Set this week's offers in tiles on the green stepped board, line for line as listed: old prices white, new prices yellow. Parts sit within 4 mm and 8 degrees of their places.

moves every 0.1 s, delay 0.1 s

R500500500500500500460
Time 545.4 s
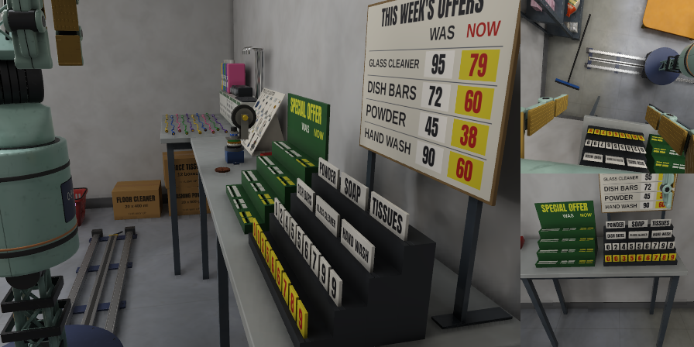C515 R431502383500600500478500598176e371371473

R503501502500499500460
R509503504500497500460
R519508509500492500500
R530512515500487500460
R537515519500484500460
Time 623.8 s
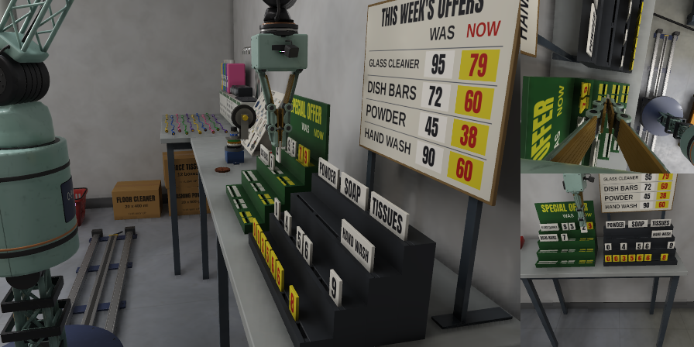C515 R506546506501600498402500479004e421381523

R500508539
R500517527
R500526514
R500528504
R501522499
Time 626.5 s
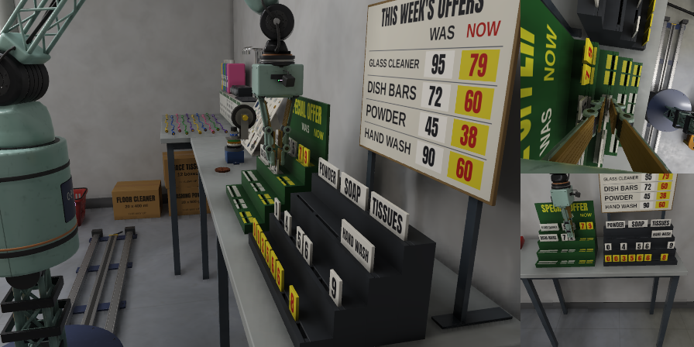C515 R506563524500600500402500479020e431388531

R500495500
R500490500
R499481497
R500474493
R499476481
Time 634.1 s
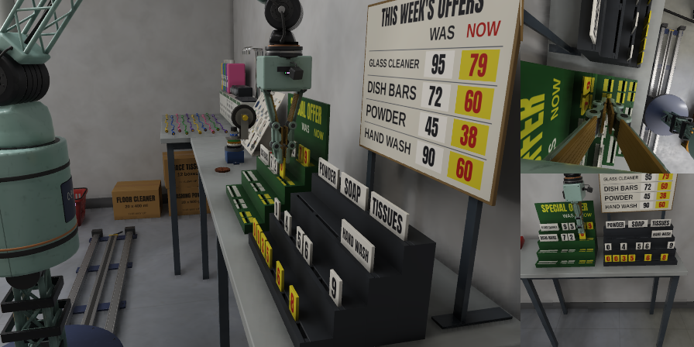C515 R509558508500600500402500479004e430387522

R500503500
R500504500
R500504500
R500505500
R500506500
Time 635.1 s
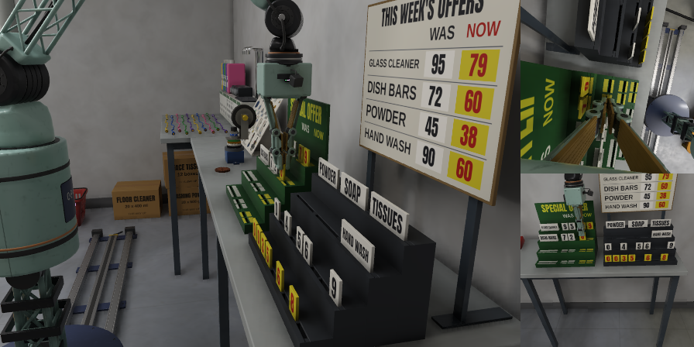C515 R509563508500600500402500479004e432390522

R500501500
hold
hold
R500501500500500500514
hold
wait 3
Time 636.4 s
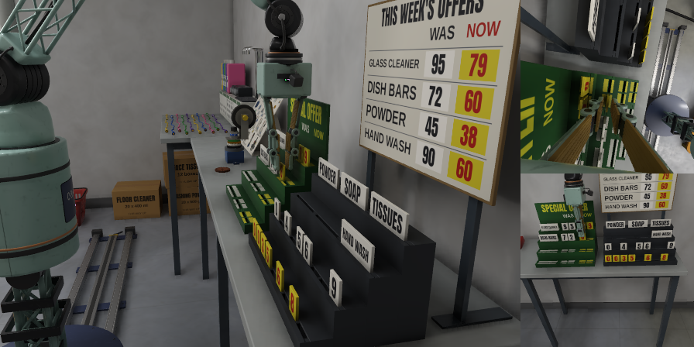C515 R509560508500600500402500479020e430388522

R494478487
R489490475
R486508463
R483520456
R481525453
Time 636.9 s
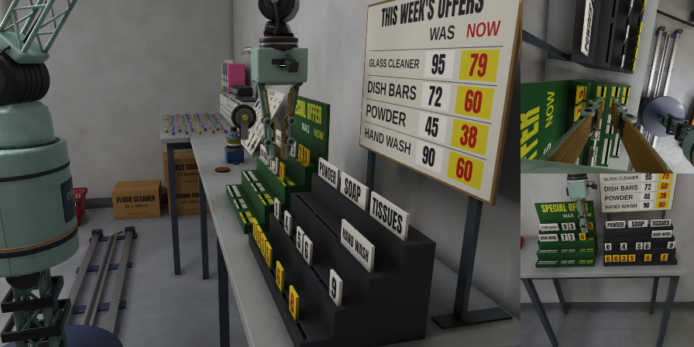C515 R504556496500600500402500479020e426386514

R480526452
R481526454
R483526457
R486526465
R490526474
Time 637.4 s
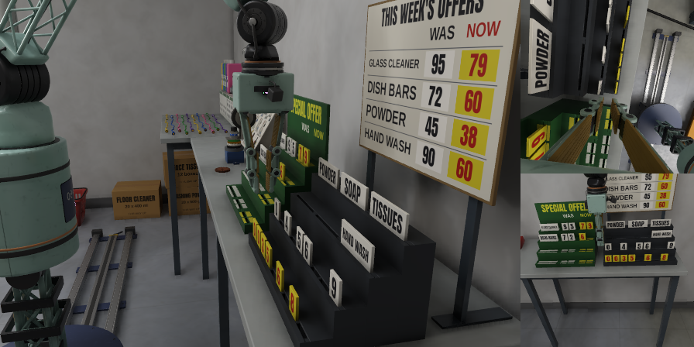C515 R496568475500600502402500479020e428391500

R493522485
R497516494
R499508499
R500504500
hold
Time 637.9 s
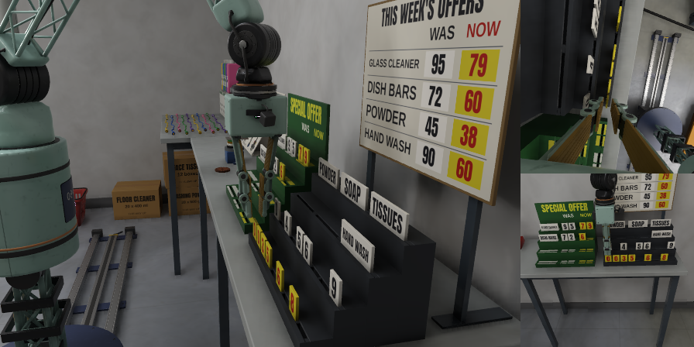C515 R492578467500600501402500479020e431396493

hold
hold
R500505501
R500510501
R500514500
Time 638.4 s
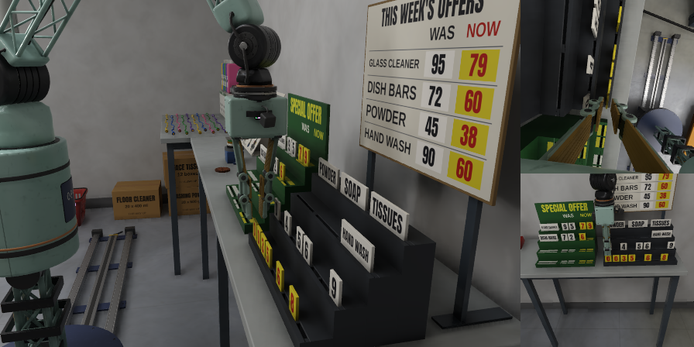C515 R492579467500600500402500479020e432397494

R500514499
R500511500
R500507500
R500502500
hold
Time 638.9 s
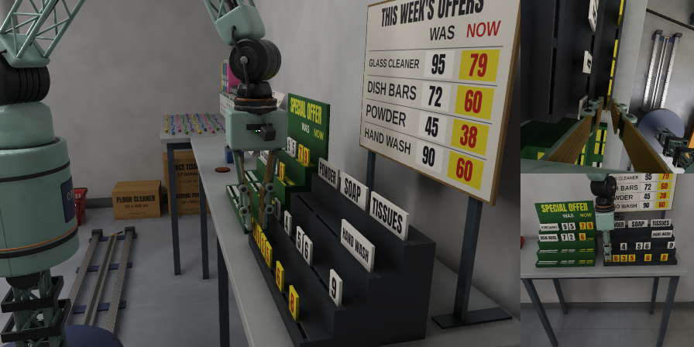C515 R492585467500600500402500479020e435401492

R500500500500500500480
hold
hold
hold
R500499500
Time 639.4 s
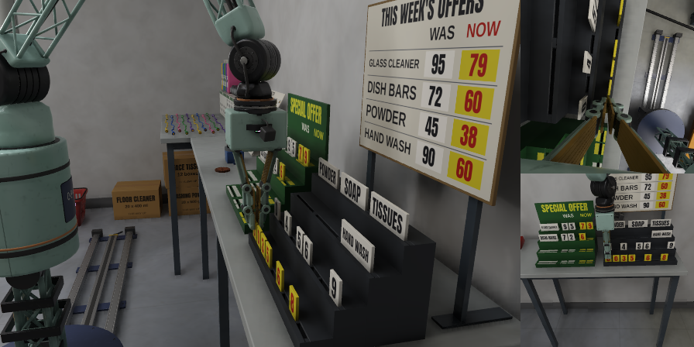C515 R492585467500600500402500479004e435401492

R500494500
R500486500
R500472500
R501460502
R505454509
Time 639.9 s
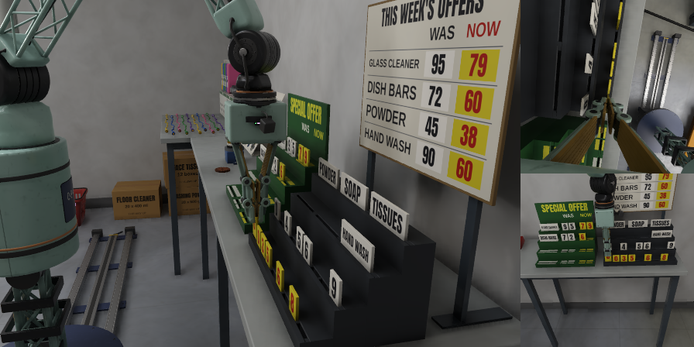C515 R492580467500600500402500479004e432397494

R511456517
R518462528
R522466536
R526470540
R525472541
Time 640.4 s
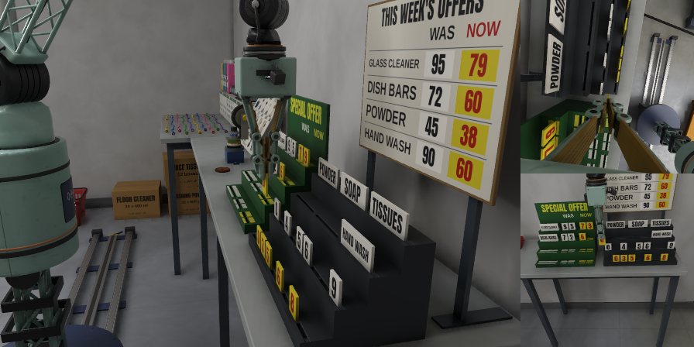C515 R499557478500600499402500479004e423386505

R523476538
R521482534
R516496525
R512511518
R506523509
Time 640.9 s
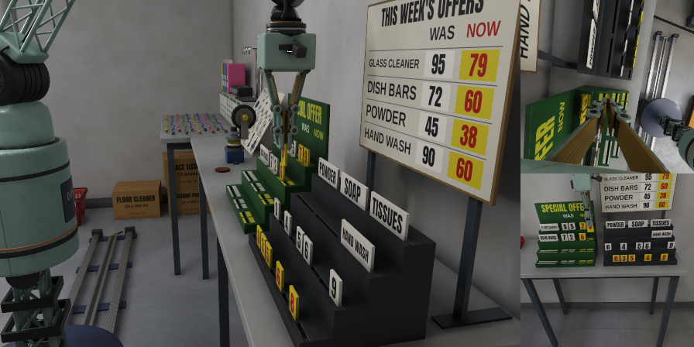C515 R510547496499600499402499479004e424384517

R502527503
R499522500
R499514500
R500505500
hold
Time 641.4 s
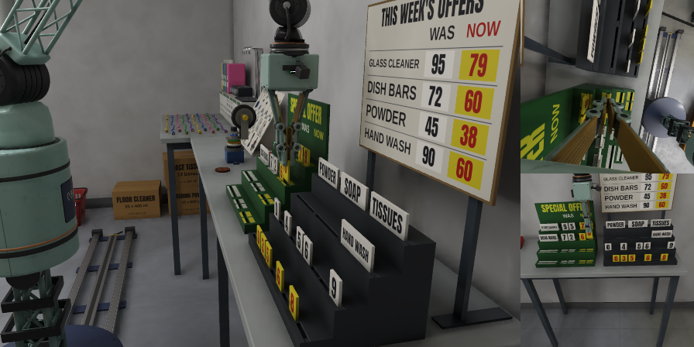C515 R511557498499600500402500479004e431389516

R500501500
hold
hold
hold
hold
R500502500
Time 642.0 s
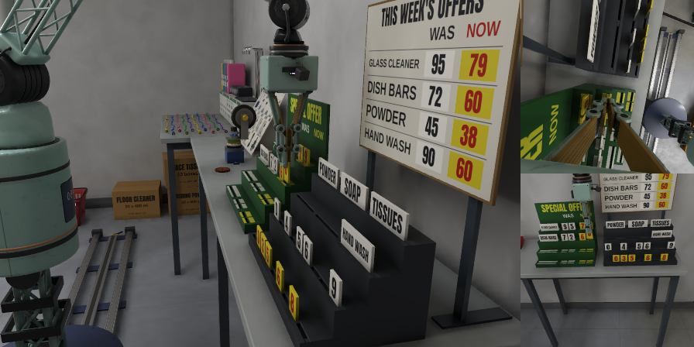C515 R511558498500600500402500479004e431389516

R500503500
R500505500
R500505500
R500505500
R500505500
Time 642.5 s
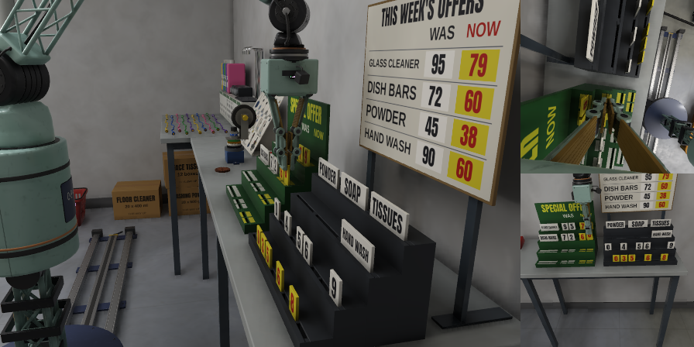C515 R511560498500600500402500479004e432390516

R500505500
R500505500
R500505500
hold
R500502500
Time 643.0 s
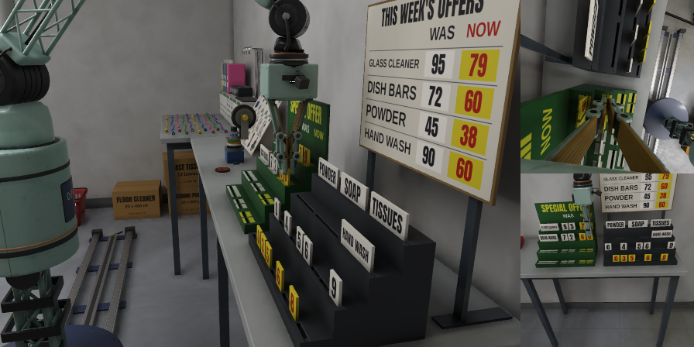C515 R511563498500600500402500479004e433392516

hold
hold
R500500500
hold
hold
hold
R500500500500500500514
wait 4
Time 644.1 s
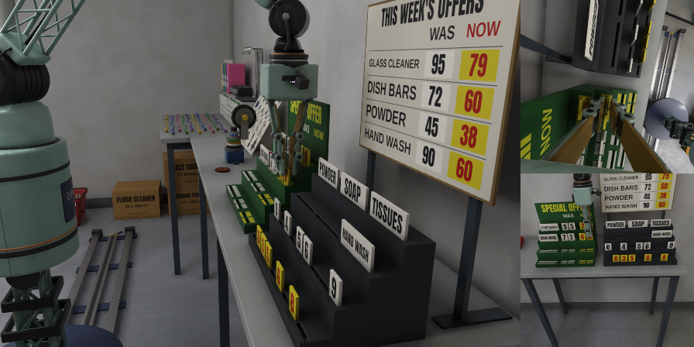C515 R511563498500600500402500479020e433392516

hold
R500498500
R500493500
R500483499
R502470496
R508464488
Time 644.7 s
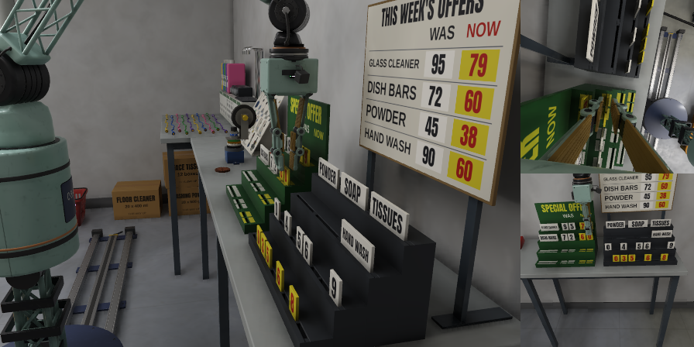C515 R511558498500600500402500479020e432390516

R516468474
R522476462
R526481454
R527484453
R527488454
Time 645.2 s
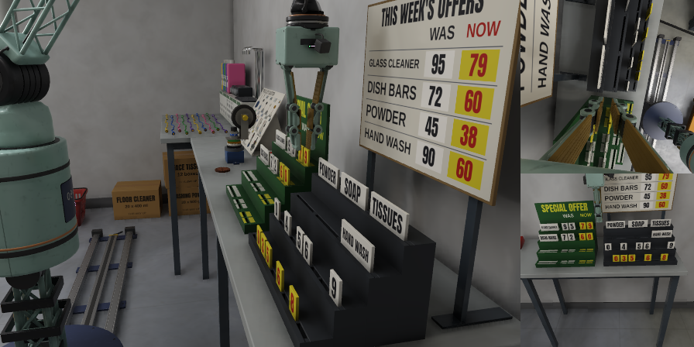C515 R521543481499600500402500479020e429389510

R524494459
R519502467
R513510477
R506513488
R503510496
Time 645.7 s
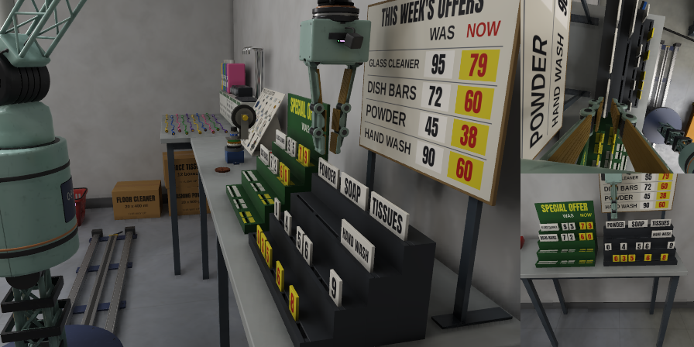C515 R531543465499600501402499479020e436398499

hold
R500502500
hold
hold
R500505500
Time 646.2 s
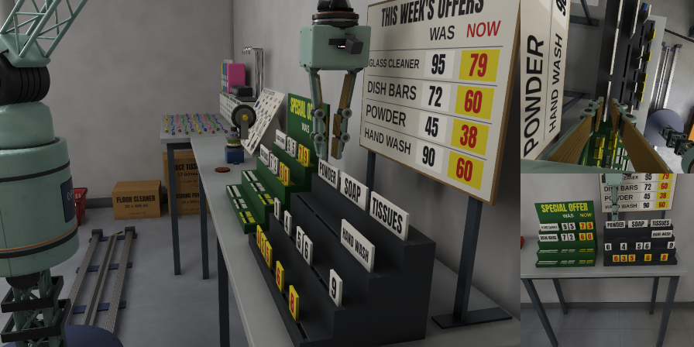C515 R531545464500600500402500479020e437399499

R500510499
R500515499
R500515500
R500511500
R500506500
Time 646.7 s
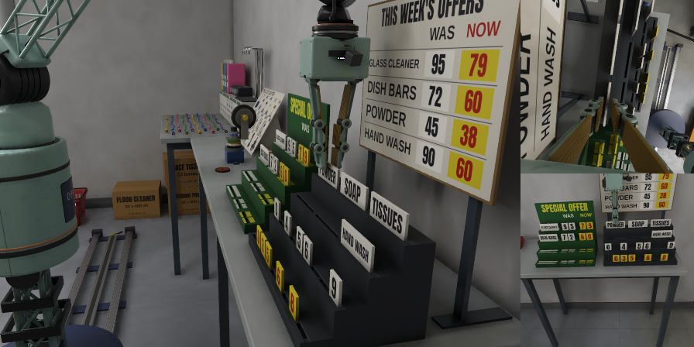C515 R531551464499600500402499479020e439402498

R500502500
hold
hold
R500500500500500500480
hold
hold
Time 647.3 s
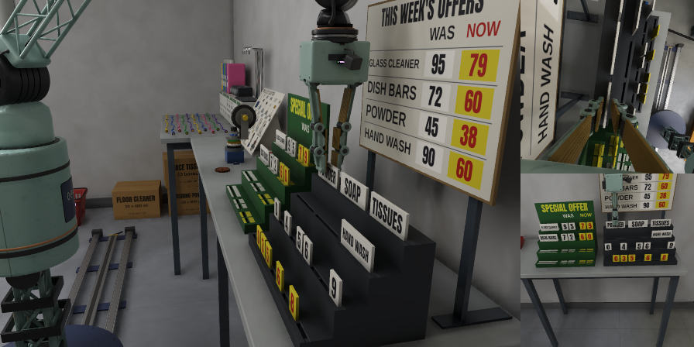C515 R531552464500600500402500479020e439402498

hold
hold
hold
R500499500
R500493500
R500485500
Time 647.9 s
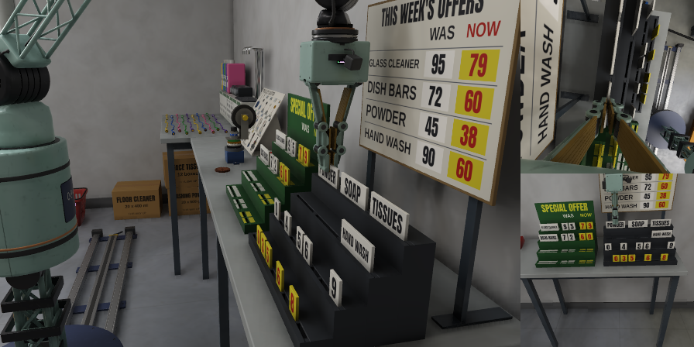C515 R531552464500600500402500479004e439402498

R500473500
R499465501500500500500
R497466506
R494474513
R488487527
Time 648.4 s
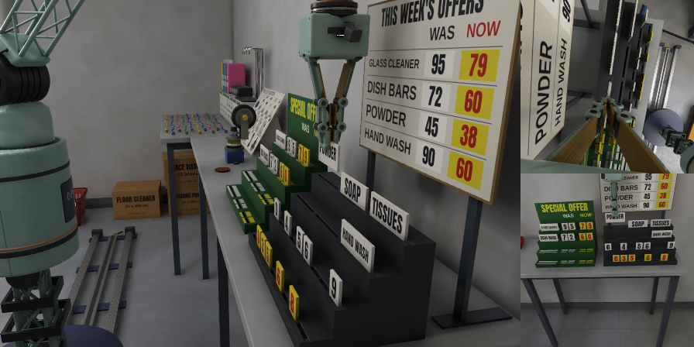C515 R531538465501600500402501479004e434396500

R481497540
R476505547
R475509549
R475512550
R476512550
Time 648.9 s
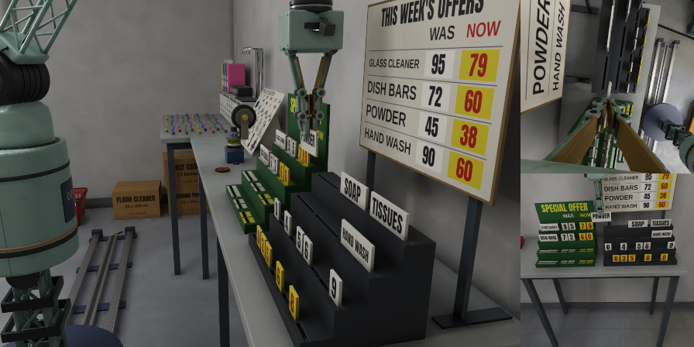C515 R521537485501600499402501479004e426386512

R476512550
R475512550
R475512550
R476512550
R476512550
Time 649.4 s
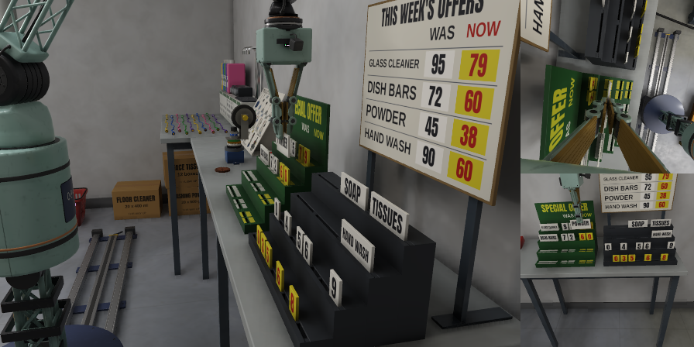C515 R508544511501600498402500479004e420380525

R476513550
R475512550
R475512550
R476514549
R478518547
